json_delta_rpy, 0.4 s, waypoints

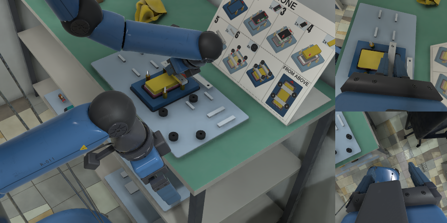R 369 -149 1025, 36 9 -93, 28 -96 2, 94. L 446 333 895, -32 56 -76, 87 49 0, 19. Base. Camera 324 -647 1723, 8 69 -72, 100 -10 1

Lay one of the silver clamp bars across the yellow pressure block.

{"right": {"position": {"x": 0.0, "y": -0.1, "z": 0.0}}, "left": {"position": {"x": -0.1, "y": -0.6, "z": -7.0}, "rotation": {"roll": 0.0, "pitch": -0.1, "yaw": 0.5}, "grip": 0.12}, "base": {"forward": 0.0, "left": 0.2, "turn_left": 0.0}}
